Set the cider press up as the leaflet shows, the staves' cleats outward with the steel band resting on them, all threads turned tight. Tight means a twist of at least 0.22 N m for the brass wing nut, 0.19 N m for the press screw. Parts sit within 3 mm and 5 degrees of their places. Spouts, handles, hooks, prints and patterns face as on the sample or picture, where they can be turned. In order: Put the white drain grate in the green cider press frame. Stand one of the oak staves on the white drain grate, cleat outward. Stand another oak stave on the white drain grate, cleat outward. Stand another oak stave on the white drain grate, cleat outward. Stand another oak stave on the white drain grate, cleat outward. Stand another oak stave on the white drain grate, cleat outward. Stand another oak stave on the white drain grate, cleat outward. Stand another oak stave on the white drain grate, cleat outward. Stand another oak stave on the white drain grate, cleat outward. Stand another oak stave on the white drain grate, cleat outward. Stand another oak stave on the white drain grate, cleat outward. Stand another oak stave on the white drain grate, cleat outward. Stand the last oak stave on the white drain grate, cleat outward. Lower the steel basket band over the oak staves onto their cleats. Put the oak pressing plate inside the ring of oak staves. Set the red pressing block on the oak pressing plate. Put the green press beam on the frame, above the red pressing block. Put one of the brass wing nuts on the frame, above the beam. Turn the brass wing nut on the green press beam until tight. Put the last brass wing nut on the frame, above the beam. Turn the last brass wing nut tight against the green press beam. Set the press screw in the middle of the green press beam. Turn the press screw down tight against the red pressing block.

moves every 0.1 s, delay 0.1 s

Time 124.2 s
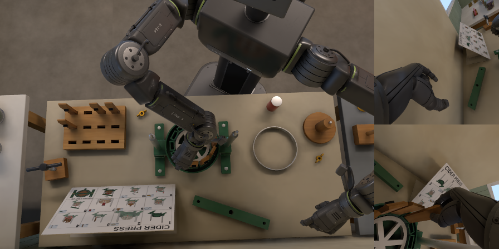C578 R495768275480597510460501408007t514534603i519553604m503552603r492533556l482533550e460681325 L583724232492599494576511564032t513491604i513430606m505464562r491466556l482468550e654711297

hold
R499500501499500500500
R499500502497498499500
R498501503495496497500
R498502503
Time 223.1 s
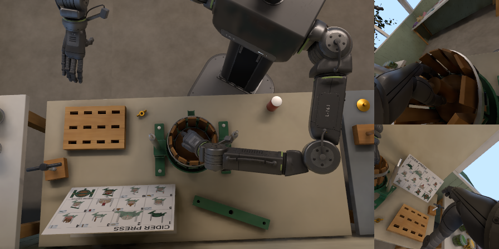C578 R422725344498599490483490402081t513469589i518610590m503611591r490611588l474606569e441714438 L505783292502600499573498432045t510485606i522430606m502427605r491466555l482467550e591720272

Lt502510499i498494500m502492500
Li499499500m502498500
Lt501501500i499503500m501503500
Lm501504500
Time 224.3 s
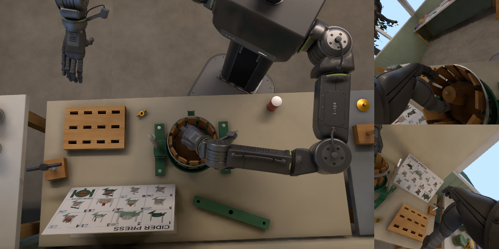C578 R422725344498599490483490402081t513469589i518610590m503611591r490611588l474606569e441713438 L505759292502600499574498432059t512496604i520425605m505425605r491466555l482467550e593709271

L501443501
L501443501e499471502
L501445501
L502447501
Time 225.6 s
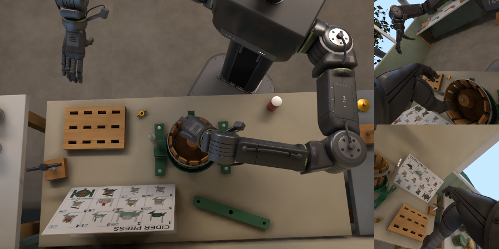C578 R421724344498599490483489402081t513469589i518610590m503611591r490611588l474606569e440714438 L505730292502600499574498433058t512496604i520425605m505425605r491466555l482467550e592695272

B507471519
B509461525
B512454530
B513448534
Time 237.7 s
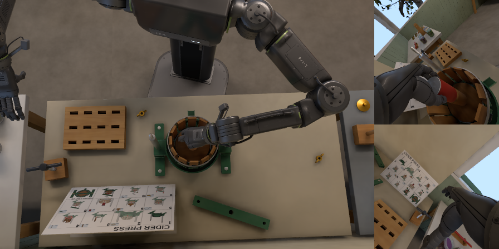C578 R377725317501599490511490401081t513469589i518610590m503611591r490611588l474606569e369714412 L504760293503600502600497504037t512482606i520433605m502432604r491466555l482467550e597717313

L500508501
L501508501
L501507501
L501505501
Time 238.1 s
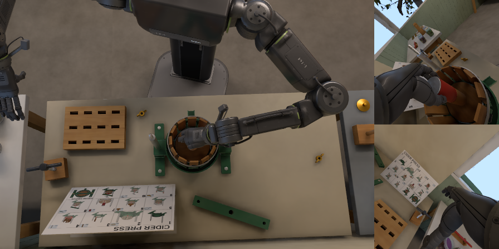C578 R377725317501599490511490401081t513469589i518610590m503611591r490611588l474606569e369713412 L504763293503600501600497503037t512482606i520433605m502432604r491466555l482467550e597718313

L501500501
hold
hold
hold
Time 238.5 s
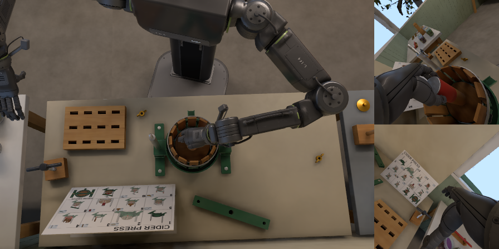C578 R377725317501599490511490401081t513469589i518610590m503611591r490611588l474606569e369714412 L504763293503600501600497504037t511482606i520433605m502432604r491466555l482467550e597718313

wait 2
Lt501490498i499504499m500505499
Lt500497500i500501500m500502500
Lt500501500i500499500m500499500
Lt500501500i500499500
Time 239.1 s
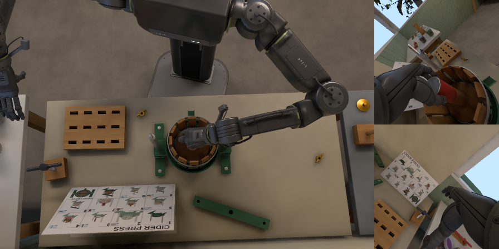C578 R377725317501599490511490401081t513469589i518610590m503611591r490611588l474606569e369714412 L504763293503600501600497504039t512483606i520433605m502431604r491466555l482467550e597718313

Lt500502500i500498500m500498500
Lt500502500i500497500m500497500
Lt500506499i500495500m500494500
Lt501514499i500490500m501489501
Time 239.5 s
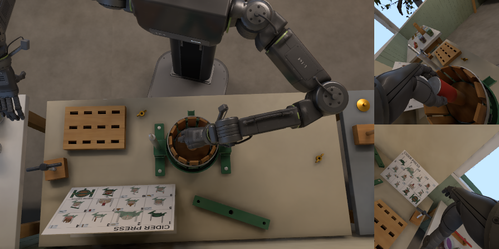C578 R377725317501599490511490401081t513469589i518610590m503611591r490611588l474606569e369714412 L504763293503600501600497504045t512486606i520429605m502428604r491466555l482467550e597718313

Lt501512499i500492500m502491501
Lt501508499i500496500m503496500
Lt500502499i500502500m502501500
Lm501503500
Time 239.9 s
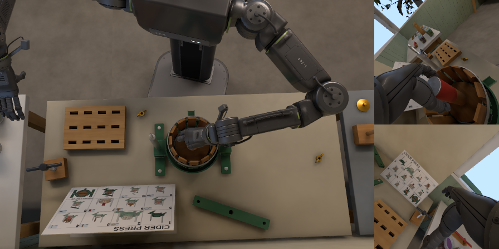C578 R377725317501599490511490401081t513469589i518610590m503611591r490611588l474606569e369714412 L504763293503600501600497504064t512498605i520422605m505420605r491466555l482467550e597718313

L501500501m500504500
L501493501
L501485501
L500477501
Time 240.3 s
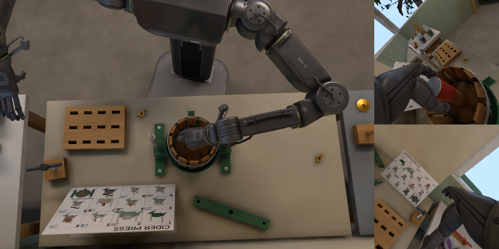C578 R377725317501599490511490401081t513469589i518610590m503611591r490611588l474606569e369714412 L504761293503600501600497504061t512497604i520424605m505424605r491466555l482467550e597717313

L500473501
L500479501
hold
hold
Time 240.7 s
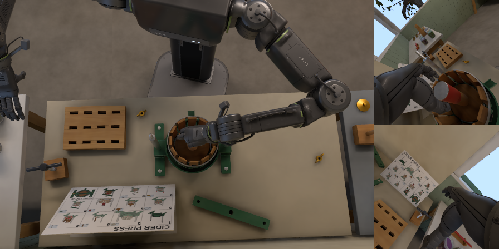C578 R377725317501599490511490401081t513469589i518610590m503611591r490611588l474606569e369714412 L504753293503600501600497504061t512497604i520424605m505424605r491466555l482467550e597715312

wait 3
Lt500501500i499498500r500500501
Lt500505500i499494500m500496500r500502510l501501503
Lt500510500i498489500m499491501r499492532l501499522
Lt500512499i498489499m499488500r498463545l498480539
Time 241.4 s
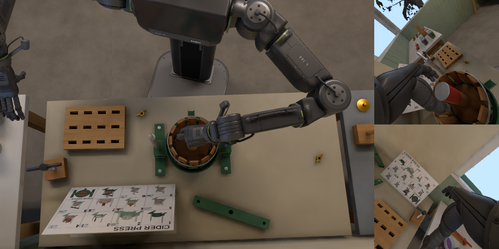C578 R377725317501599490511490401081t513469589i518610590m503611591r490611588l474606569e369714412 L504753293503600501600497504066t512500604i519420606m505422605r491468561l482468552e597714312

Lm499490500r498448536l494450534
Lr499455516l493447515
Lr500474501l497465499
Lr500488498l499486494
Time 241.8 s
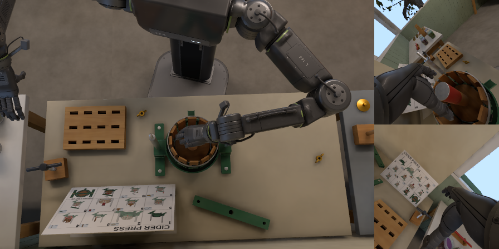C578 R377725317501599490511490401081t513469589i518610590m503611591r490611588l474606569e369714412 L504753293503600501600497504081t512510603i518411604m504411605r489419603l477421590e597714312

L501500498t500498501i500503501m500503500r500501499l501505503
L501497487t500492501i500508501m500508500r500510500l500505503
L502494472500498500500t500489501i500512501m500512500r500512500
L508495453499491500500t500488501i500511500m500512500r500505500l500503501
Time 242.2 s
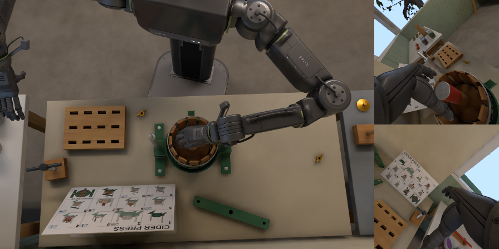C578 R377725317501599490511489401081t513469589i518610590m503611591r490611588l474606569e369714412 L504753291503600502600497504078t512507604i518417606m504416605r489419602l477420590e596714311

L516499438499482500500i500503500m500505500r500503500l500503501
L527510430499472500500i500502500m500504500r500502500e501499501
L536521428499464499500t500505499i500502500m500501500e505500504
L542531430499460499500t500499501i500507500m500504500
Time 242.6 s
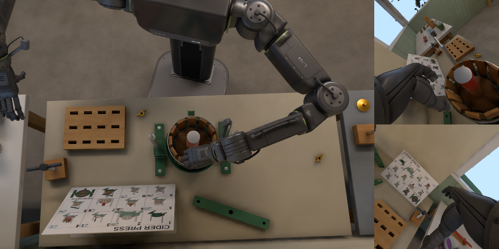C578 R377725317501599490511489401081t513469589i518610590m503611591r490611588l474606569e369714412 L510753271502600502597497524060t512496605i518424606m504424605r489424602l477423591e596714311

L546537432499458499500t500499499i500501500m500501500
L547541434499458499500t501496500
L547546437499459498500t501492499i500501500m500501499
L544552442499459498500t500503499i500499500m500499500
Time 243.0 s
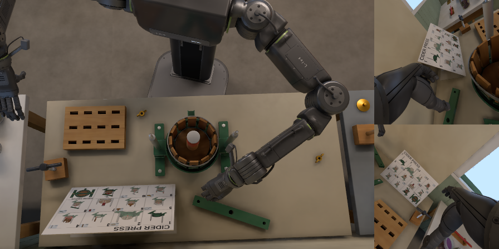C578 R377725317501599490511489401081t513469589i518610590m503611591r490611588l474606569e369714412 L524765249502600504576496565057t513495605i518426606m504426605r489425602l477424591e596718312

L541560447499461498500t500501500i500501500m499500500
L535569457499468499500t500503500i500498500m500499501
L528577466499478499500t500501500m500499500e476528491
L519581478499487499500e474531492
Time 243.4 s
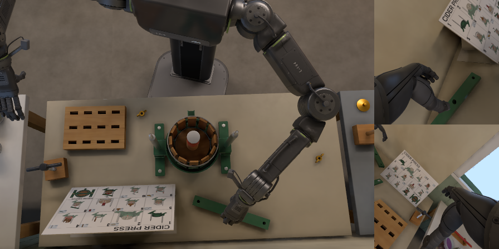C578 R377725317501599490511489401081t513469589i518610590m503611591r490611588l474606569e369714412 L537784233502600506545494589057t513496605i518426606m503426605r489425602l477424591e590725309

L511580488e473532495
L506569496e476530497
L503554499e479524498
L501534501
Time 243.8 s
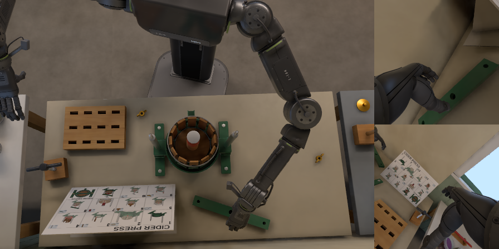C578 R377725317501599490511490401081t513469589i518610590m503611591r490611588l474606569e369714412 L540808228502600506537494593058t513496605i518426606m504425605r489425602l477424591e582735307

L500518501
hold
hold
hold
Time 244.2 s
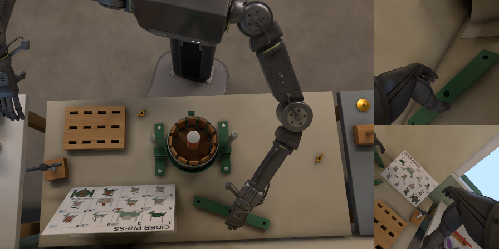C578 R377725317501599490511490401081t513469589i518610590m503611591r490611588l474606569e369714412 L540814228502600505537494593058t513496605i518426606m504425605r489425602l477424591e580737307

hold
L500512501
L500523501
L501532501
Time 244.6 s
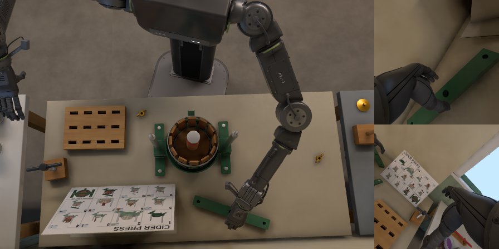C578 R377725317501599490511490401081t513469589i518610590m503611591r490611588l474606569e369714412 L540817228502600505537494593058t513496605i518426606m504425605r489425602l477424591e578738307

L501532500
L501523500
L500513501
hold
